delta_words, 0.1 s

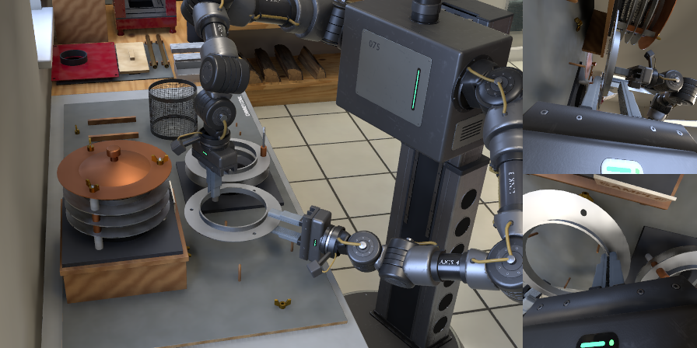R -77 893 1355, -1 100 1, -62 -1 79, 2. L 58 901 1253, -89 -1 45, 1 -100 -1, 30. Base. Camera 1019, 2 53 85, 100 -3 0

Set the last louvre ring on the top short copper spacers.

R up 2 tipnear 1 close 2 L right 1 down 1 tipaway 0 close 1 B500500500
